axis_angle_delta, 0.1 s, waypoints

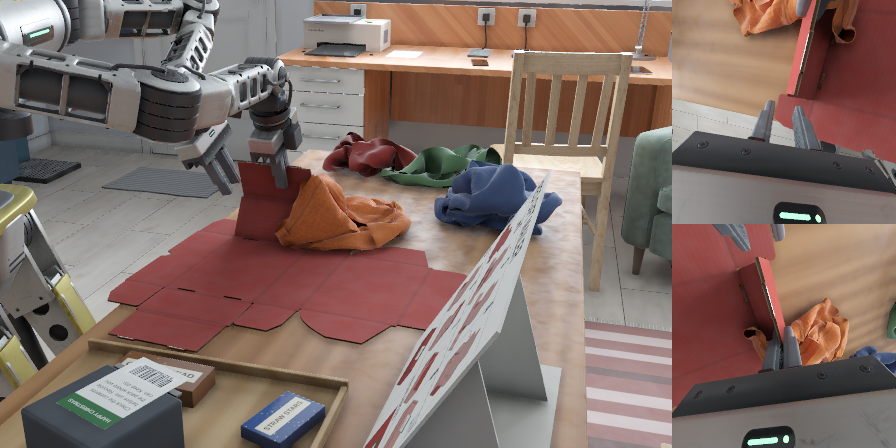R 457 157 115, 11 31 -94, 30 89 33, 2. L 353 200 94, 40 20 -89, -31 -89 -34, 26. Base. Camera 579 -1168 534, -2 93 -35, 100 2 1

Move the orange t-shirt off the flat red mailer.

right position: 0.0 0.1 0.0; rotation: -0.04 -0.91 -0.42 0.2; gripper: 0.0
left position: 0.2 0.0 0.0; rotation: -0.44 -0.86 0.27 0.3
base: 0.0 0.0 0.0
